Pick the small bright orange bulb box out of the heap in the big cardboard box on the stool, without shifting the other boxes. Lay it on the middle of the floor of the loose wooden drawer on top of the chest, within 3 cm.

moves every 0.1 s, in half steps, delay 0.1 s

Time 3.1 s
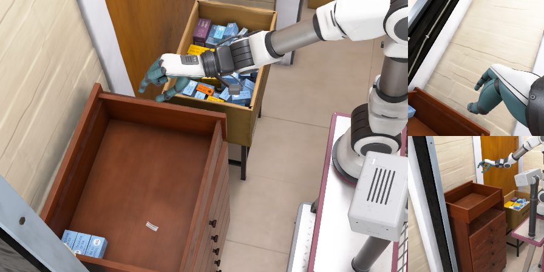C560 R453743425427564477435424498022t515520625i515573625m506543574r490540566e587678420

R492556591528500510500
R497558591526498510500
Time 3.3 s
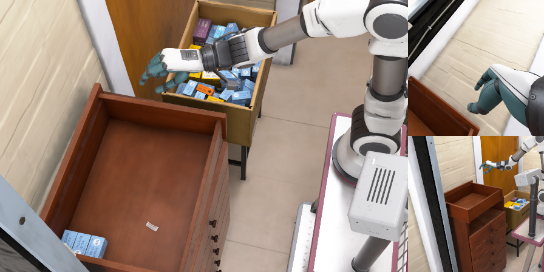C560 R452749435424563484438422490022t515520625i515573625m506543574r490540566e579679422

R500562592527498508500
R504562589525498507500
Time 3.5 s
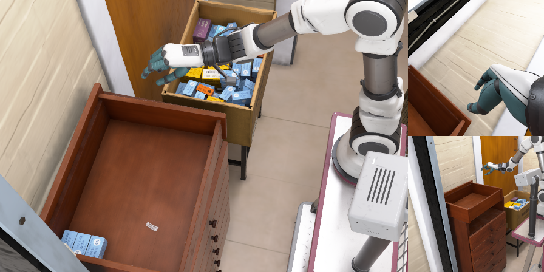C560 R451756445422562489441422481022t515520625i515573625m506543574r490540566e571680426

R504562588524498504500e432526553
R506568588523496504500
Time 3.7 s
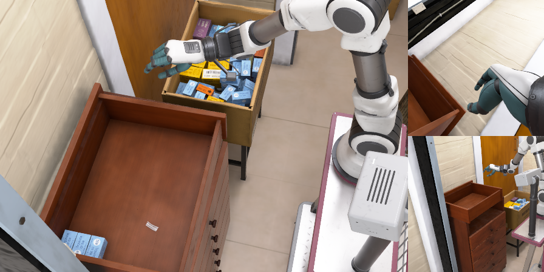C560 R452762454421561494443422474022t515520625i515573625m506543574r490540566e564683430

R510568586522496501500
R511568582521496498500
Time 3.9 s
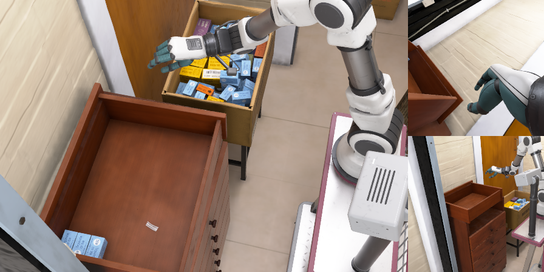C560 R452770464420560498444424467022t515520625i515573625m506543574r490540566e557686436

R511568584519496497500
R513572583517494497500
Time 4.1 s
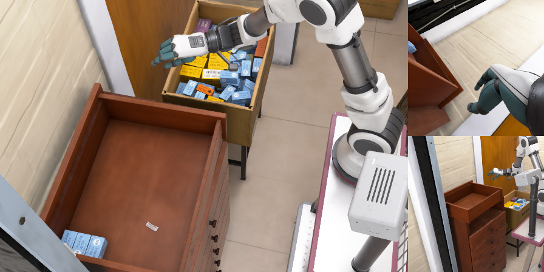C560 R453777473421561501444427461022t515520625i515573625m506543574r490540566e551690442

R515572579516494494500
R516574577515492491500
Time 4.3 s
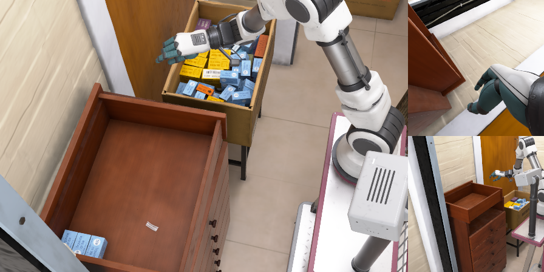C560 R455785482421562503444430455022t515520625i515573625m506543574r490540566e545694448

R518574578515492491500
R518574576513490491500
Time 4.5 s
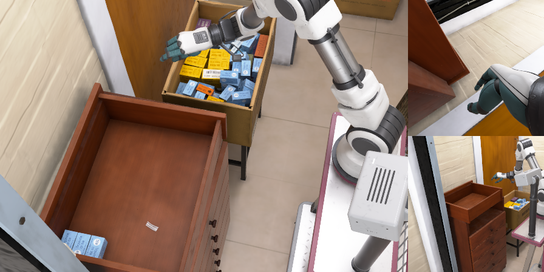C560 R456793490423564504443435450022t515520625i515573625m506543574r490540566e540700455

R519576574512490488500
R521580575513490486500e460564554
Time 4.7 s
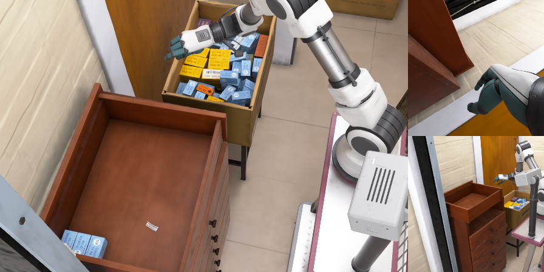C560 R458801498425567504443439445022t515520625i515573625m506543574r490540566e536705461

R523578572512488483500
R521578571511486481500
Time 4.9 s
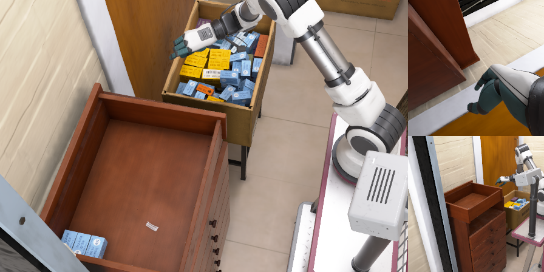C560 R460810506429570504442445440022t515520625i515573625m506543574r490540566e532712467

R521578571512486479500
R522582569512486477500
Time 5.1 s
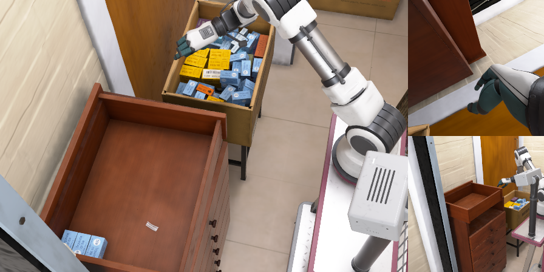C560 R463819514434575503442451435022t515520625i515573625m506543574r490540566e529719472

R521582566513486475500
R521584566512486473500
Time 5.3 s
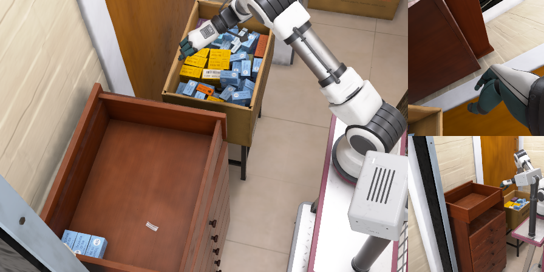C560 R465828521440580503442459430022t515520625i515573625m506543574r490540566e527726477

R518586558510484472500
R516586553511484470500
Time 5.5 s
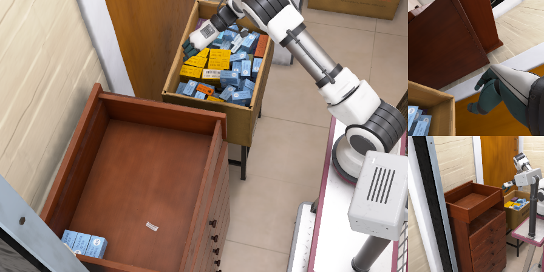C560 R467838528448586503442468425022t515520625i515573625m506543574r490540566e524734482

R513586545512484468500
R510584537513482466500
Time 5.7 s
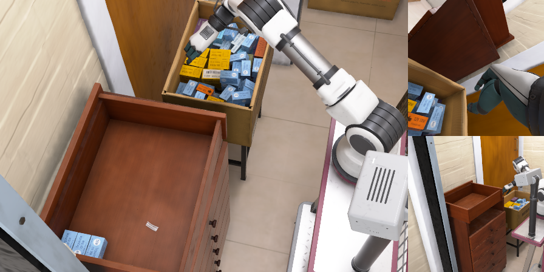C560 R469847534458591503444477421022t515520625i515573625m506543574r490540566e522743485

R506580525512482468500
R502574514510484472500
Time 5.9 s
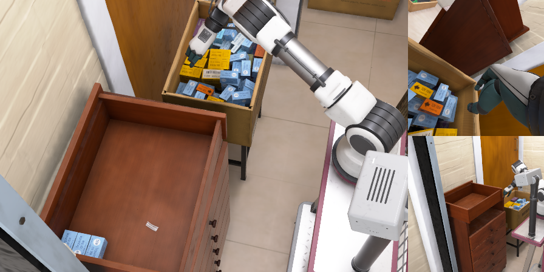C560 R470857538469595505447487416022t515520625i515573625m506543574r490540566e519752487

R499560506509486475500
R499544502506490481500
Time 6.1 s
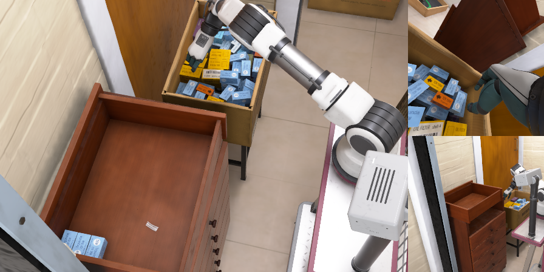C560 R471865539478597506451494413022t515520625i515573625m506543574r490540566e516760487

R500526500505494489500
hold
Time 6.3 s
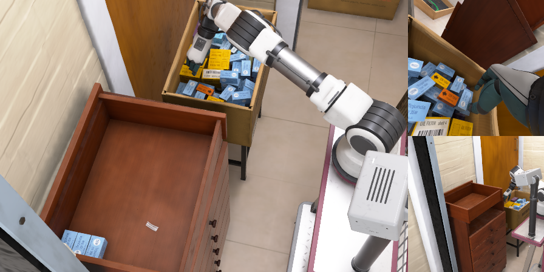C560 R471869540484598507454499411022t515520625i515573625m506543574r490540566e514765487

hold
hold
hold
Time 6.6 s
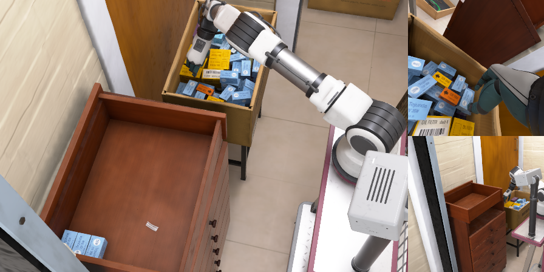C560 R471870540485598508455500411022t515520625i515573625m506543574r490540566e514766487

hold
R502492496
hold
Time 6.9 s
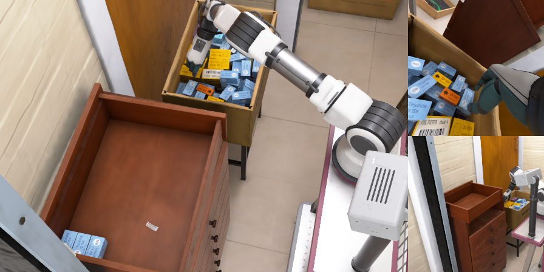C560 R471870540484598508455500411022t515520625i515573625m506543574r490540566e514766486

hold
hold
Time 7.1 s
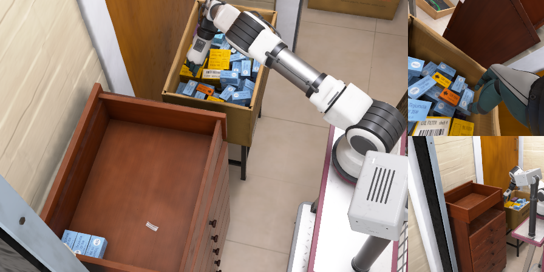C560 R471870539484598508454500411022t515520625i515573625m506543574r490540566e514766486

R503518497
R507542499500498500500
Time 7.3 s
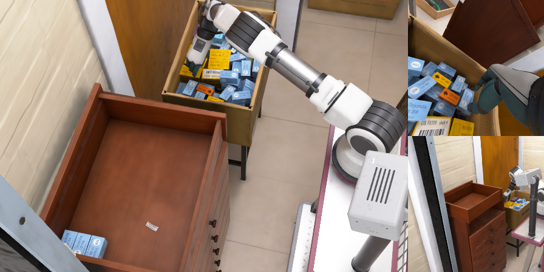C560 R471870539484598508454500411022t515520625i515573625m506543574r490540566e514766486

R507560499
R504560500500498500500
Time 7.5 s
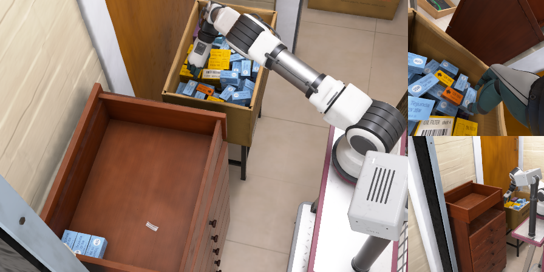C560 R472876540485598508455500411022t515520625i515573625m506543574r490540566e514769487

R501552498
R501546498
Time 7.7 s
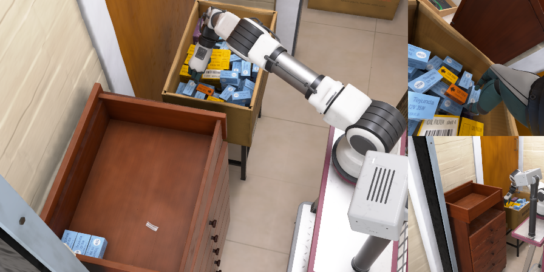C560 R472882539485599507456500410022t515520625i515573625m506543574r490540566e514774489

R499536497
R497526497
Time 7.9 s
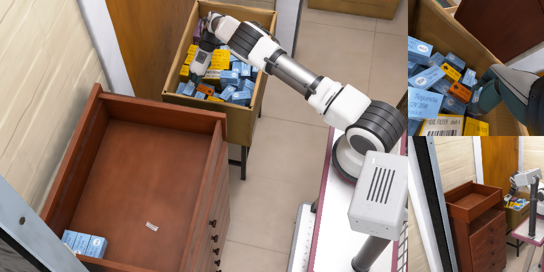C560 R472887539485599507456500410022t515520625i515573625m506543574r490540566e514779489

R496518494
R496516494
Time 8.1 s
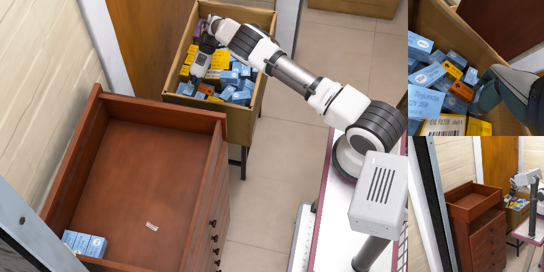C560 R471890539485599508456500410022t515520625i515573625m506543574r490540566e515782490

R496508494
R498506495
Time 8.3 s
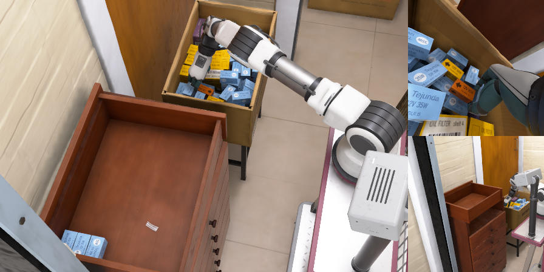C560 R471892539485599508456500410022t515520625i515573625m506543574r490540566e515783490

hold
R501500498
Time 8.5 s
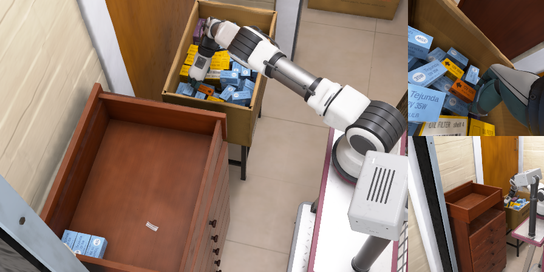C560 R471893538485599508456500410022t515520625i515573625m506543574r490540566e515784490

R505498504499502502500
R509498509497504503500
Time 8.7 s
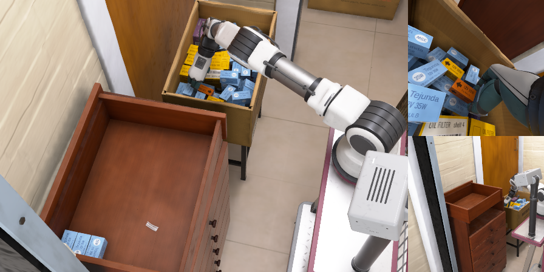C560 R471893538484598508456500410022t515520625i515573625m506543574r490540566e515784490

R514498513493506501500
R515498511487506499500
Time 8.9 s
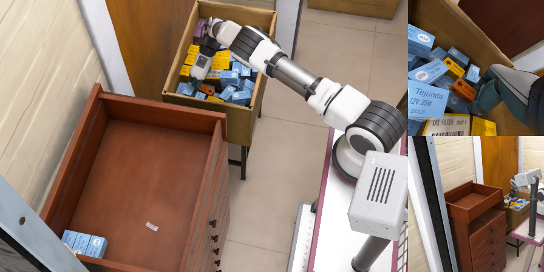C560 R472893540484598506454498411022t515520625i515573626m506543574r490540566e516785491

R515502505479504502500
R514506498476502505500
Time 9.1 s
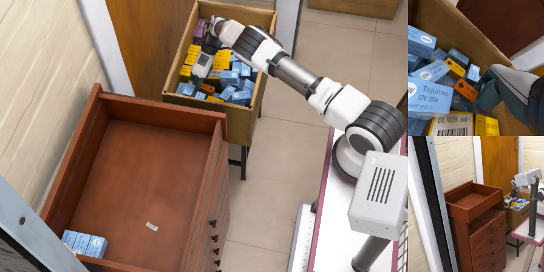C560 R473893541484599501452494412022t515520625i515573626m506543574r490540566e518787493

R513510495472500505500
R510510493472500503500
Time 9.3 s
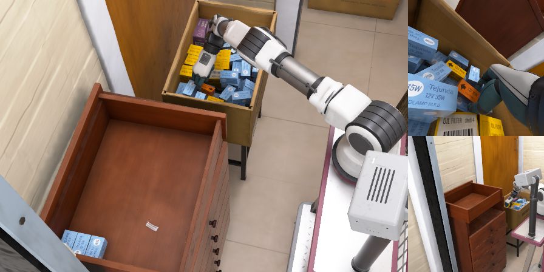C560 R474894540483598492452485414022t515520625i515573626m506543574r490540566e522792496

R509506495484500502500
R503500497495500502500
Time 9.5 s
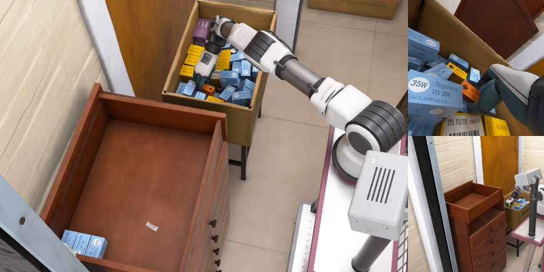C560 R475896539482597483452476416022t515520625i515573626m506543574r490540566e527800500

hold
hold
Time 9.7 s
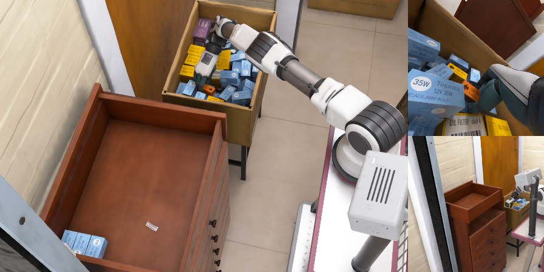C560 R475896539481597482453475416022t515520625i515573626m506543574r490540566e528803500

hold
hold
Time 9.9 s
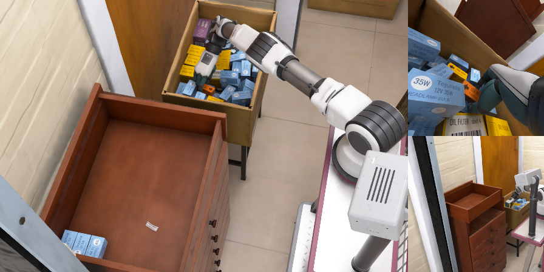C560 R475896539481597482452475416022t515520625i515573626m506543574r490540566e529803500

hold
Rt500507500i500495500
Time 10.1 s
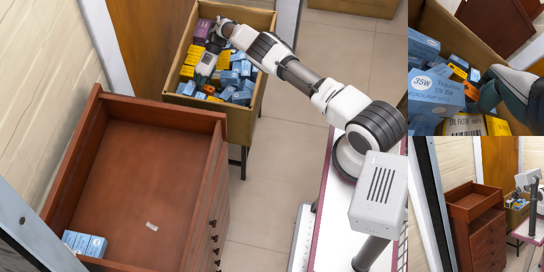C560 R475896539481597482452475416022t515520625i515573626m506543574r490540566e529803500

hold
Ri500495500
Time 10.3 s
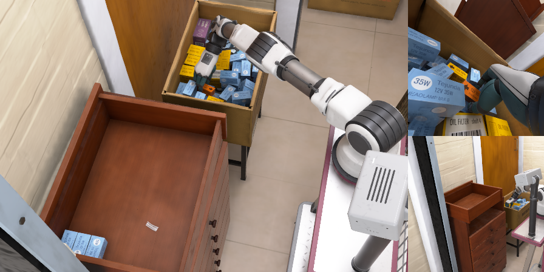C560 R475896539481597482452475416019t515523625i515571626m506543574r490540566e529803500

hold
Rt500504499i500495499m500500499r500500499
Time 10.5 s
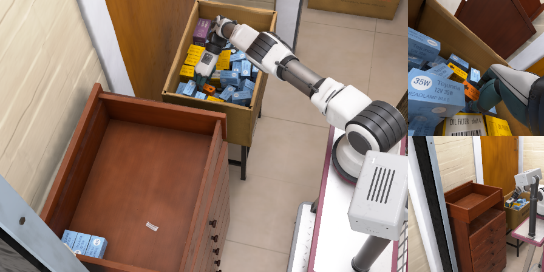C560 R475896539481597482452475416016t515526625i515570626m506543574r490540566e529803500

Rt500506498i500493498m500500497r500500497
Rt500507498i500492498
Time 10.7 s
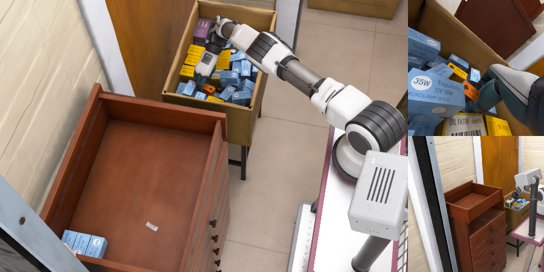C560 R475896539481597482452475416015t515526625i515569626m506543574r490540566e529803500

Rm500500497r500500497
R502492496i501494499m500500497r500500497
